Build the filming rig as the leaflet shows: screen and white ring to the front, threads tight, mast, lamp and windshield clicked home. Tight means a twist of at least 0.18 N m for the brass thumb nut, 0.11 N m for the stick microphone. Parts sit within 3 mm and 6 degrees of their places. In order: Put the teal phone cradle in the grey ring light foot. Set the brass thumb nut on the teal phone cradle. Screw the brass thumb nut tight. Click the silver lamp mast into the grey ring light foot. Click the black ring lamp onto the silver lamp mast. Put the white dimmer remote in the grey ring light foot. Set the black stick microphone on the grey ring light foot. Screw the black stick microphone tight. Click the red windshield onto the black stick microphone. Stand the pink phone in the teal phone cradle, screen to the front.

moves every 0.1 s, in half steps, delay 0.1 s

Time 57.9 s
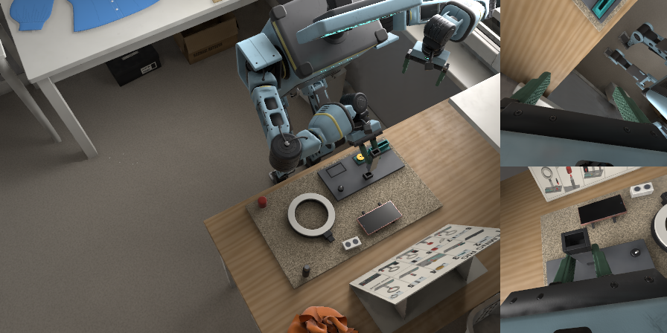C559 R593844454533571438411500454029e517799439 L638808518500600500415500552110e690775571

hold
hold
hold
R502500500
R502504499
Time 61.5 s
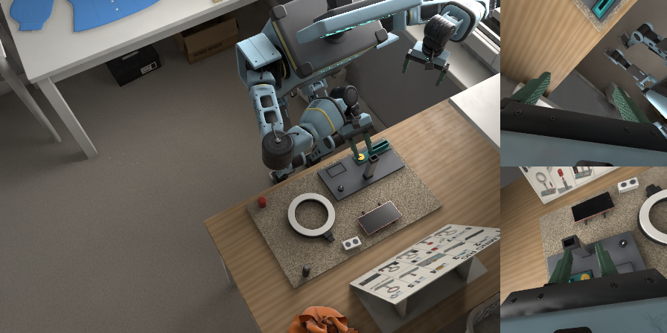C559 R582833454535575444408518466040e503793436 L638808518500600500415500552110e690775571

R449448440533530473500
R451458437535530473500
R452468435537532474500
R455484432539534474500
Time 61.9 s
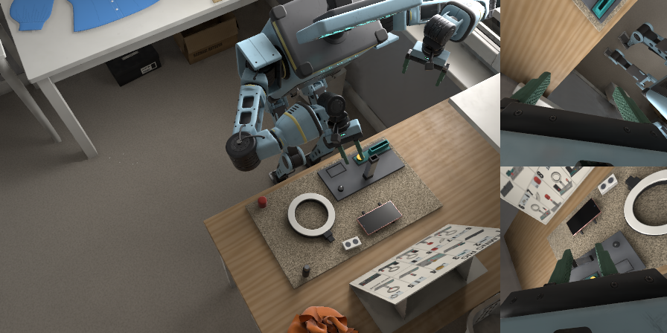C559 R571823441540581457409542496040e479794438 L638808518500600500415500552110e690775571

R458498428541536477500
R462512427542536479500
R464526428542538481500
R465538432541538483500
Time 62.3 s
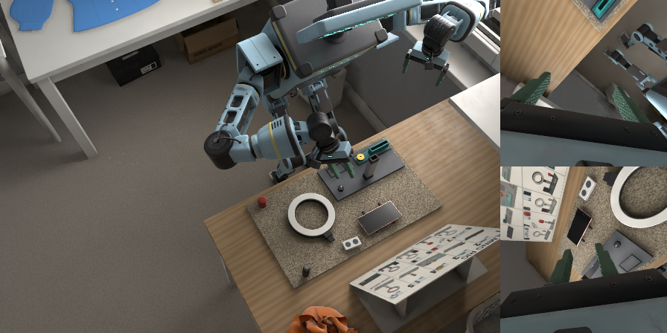C559 R562826425543586472422551536040e465799443 L638808518500600500415500552110e690775571

R466544436543538484500
R465550440542538487500
R465554442542538489500
R459556447541538491500e483510510
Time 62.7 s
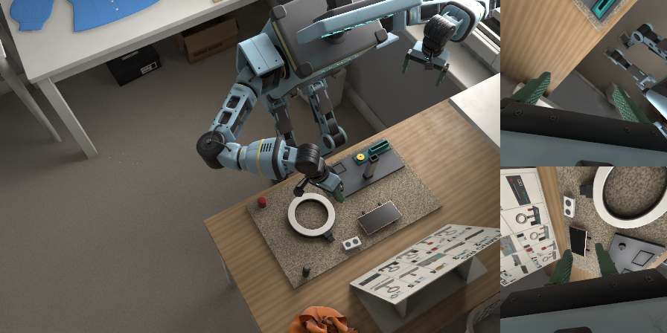C559 R555836411546588487443540572040e459804446 L638808518500600500415500552110e690775571

R452558451541536493500e485514511
R445560456540534495500e487516509
R443566462540534497500
R446566467533530500500
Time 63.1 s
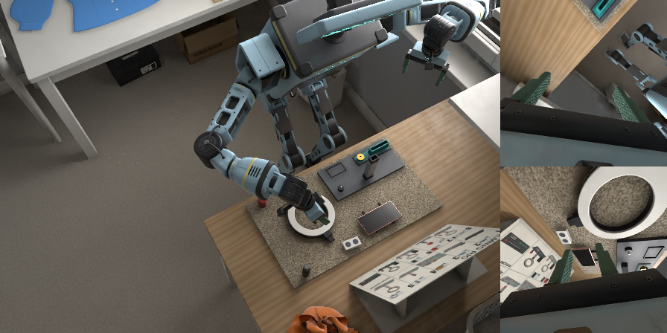C559 R543850401548588502467516593040e457807448 L638809518500600500415500552110e690775571

R455568475529524501500
R477560484520518501500
R501546494510510500500
R508524500504504501500
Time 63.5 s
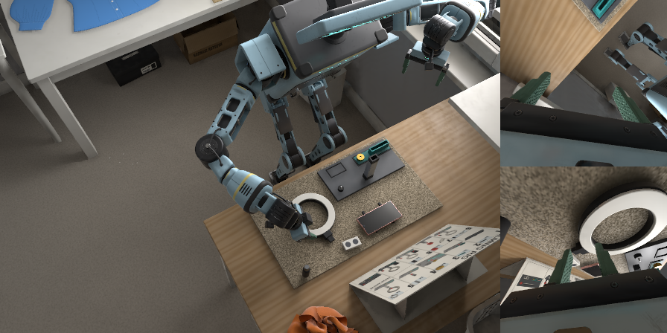C559 R537863398549587509480500598040e458812448 L638808518500600500415500552110e690775571

R502506500
hold
hold
R503510505
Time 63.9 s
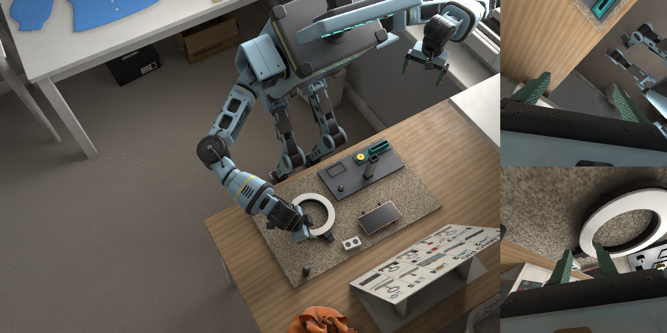C559 R538864398548587509481500598040e458812448 L638808518500600500415500552110e690775571

R506520510
R510530511
R515532506
R518528504
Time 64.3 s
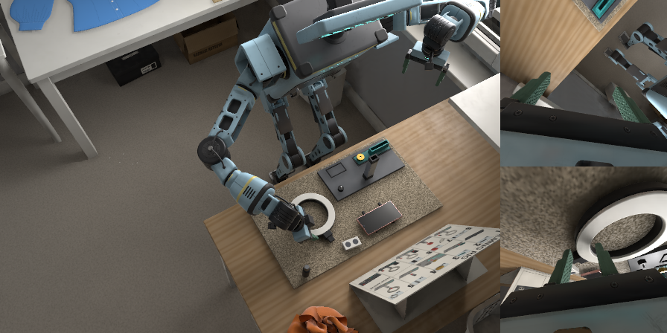C559 R540869400548587509481500598040e459814448 L638808518500600500415500552110e690775571

R514522503
R506512499
hold
hold
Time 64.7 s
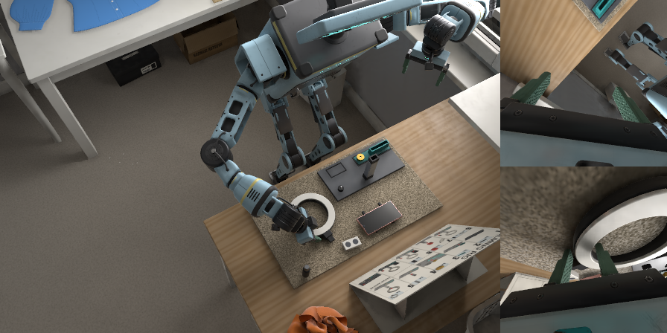C559 R542872400548587509481500598040e460816448 L638808518500600500415500552110e690775571

R500498502500500500460
hold
R500500500
hold
hold
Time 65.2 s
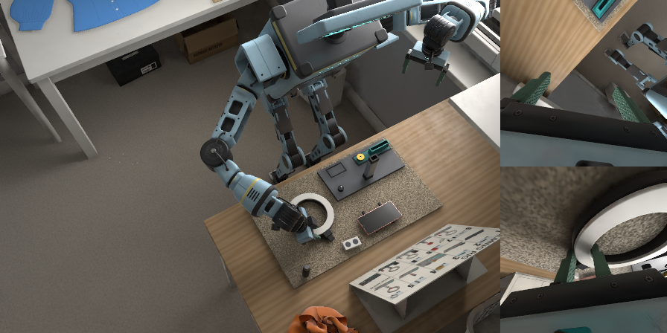C559 R542872400548587509481500598028e460816448 L638808518500600500415500552110e690775571

hold
R508484500494496501500
R516464502487490501500
R522446501477482503500
R526438502464474504500
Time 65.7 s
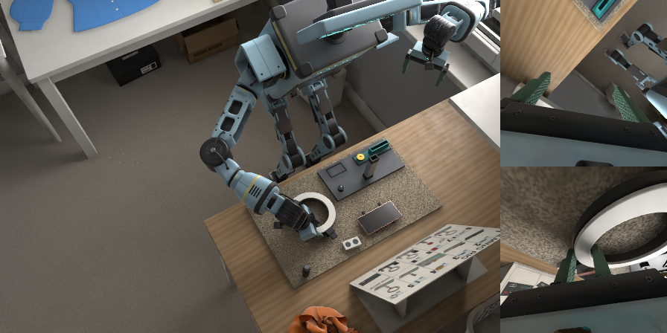C559 R545866400547588504473510596028e460813448 L638808518500600500415500552110e690775571

R531434501457468508500
R534436502454464510500
R538440503452462513500
R539446501451460515500
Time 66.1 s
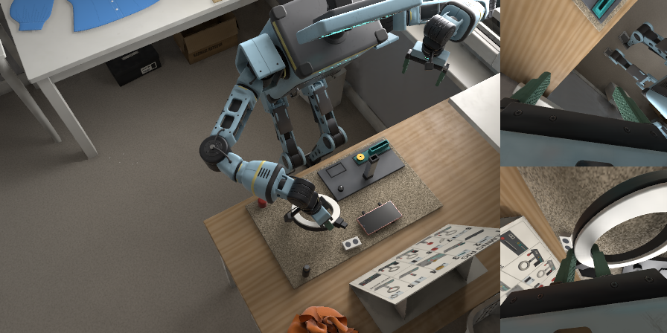C559 R552852400542589484447538576028e462808446 L638808518500600500415500552110e690775571

R541448502450460519500e527476484
R543454502452460521500e531474483
R543460502455464524500
R539468501459468523500
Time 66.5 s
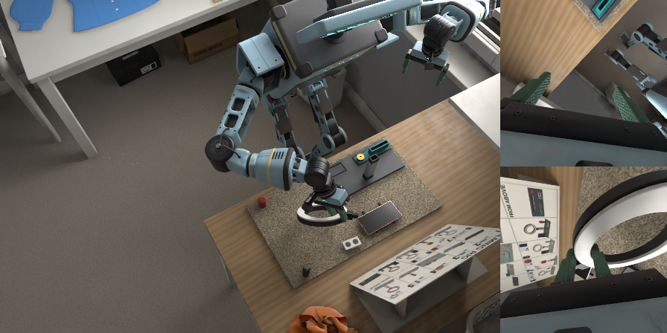C559 R561842401536586463422549539028e469804442 L638808518500600500415500552110e690775571

R531478501469476519500
R522484501480484514500
R510492500490492506500
hold
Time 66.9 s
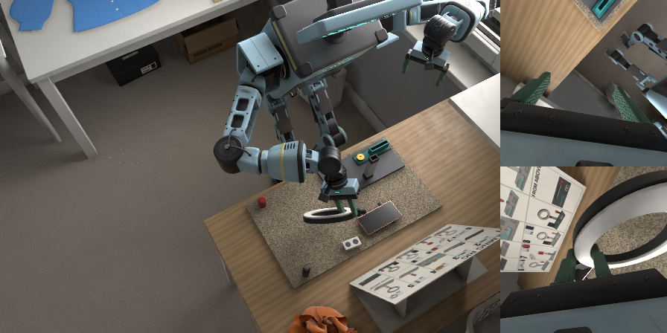C559 R567838401532582453413545519028e474802440 L638808518500600500415500552110e690775571

R498500500500500500500
hold
R500498502500500502500 B499500500
B492501500
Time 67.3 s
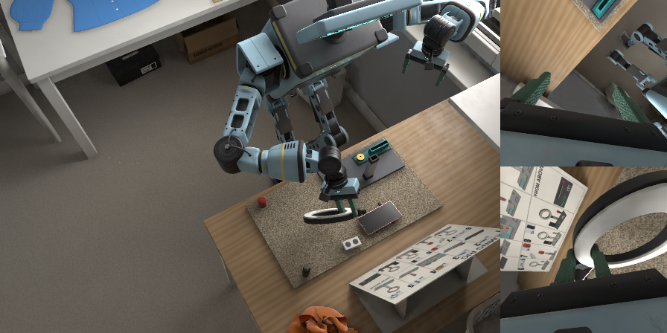C559 R566838401532582453413545519028e473802440 L638809518500600500415500552110e690775571

B480503500
B466504500
R498494508 B454505500
B445507500
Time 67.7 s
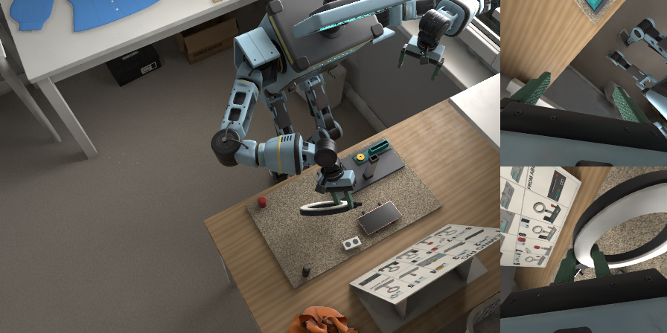C559 R562838413532582453413545519028e469802453 L633809531500600500415500552110e685775583

B442507499
B443507499
B449507500
B457505500
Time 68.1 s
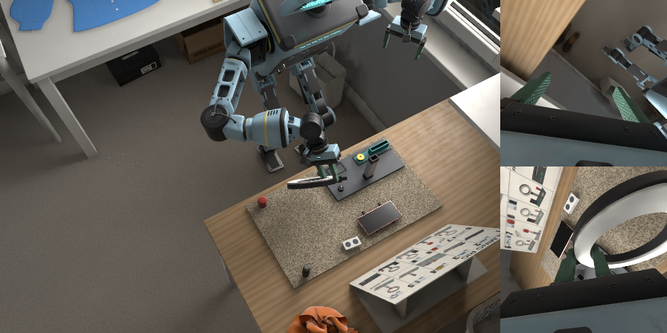C559 R552838437532582453413545519028e460802476 L624808555500600500415500552110e676775607

B469504500
B483502500
hold
hold
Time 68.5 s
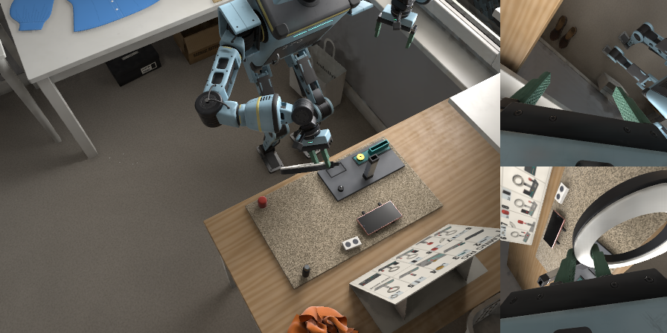C559 R549838446532582453413545519028e456802485 L620808563500600500415500552110e673775615

hold
hold
hold
hold
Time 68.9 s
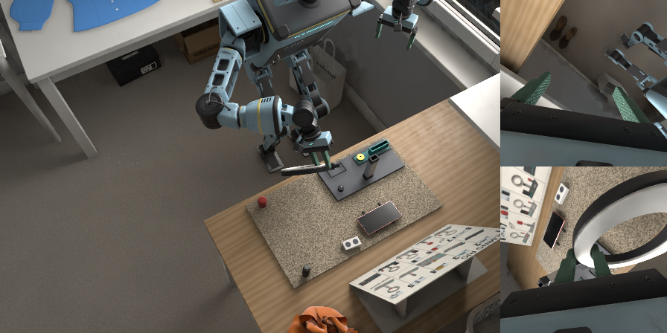C559 R549838445532582453413545519028e457802485 L621808563500600500415500552110e673775615

hold
R515492506495496505500
R532484514487490511500
R545478519474480523500
